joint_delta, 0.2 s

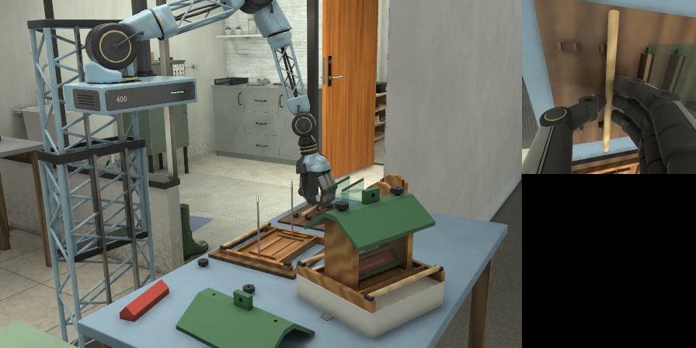R joints -68 67 -13 102 28 5 28, 454 517 41, 21 3 -98, 97 12 21, 5, tips 0 -16 175, 30 13 177, 0 13 178, -30 13 177. Torso joints 737. Base. Camera 1483 -933 609, -65 72 -25, 75 66 -3

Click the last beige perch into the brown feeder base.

R498493497504499504500495t500530483i500485494m500484494r500485494 B500500500
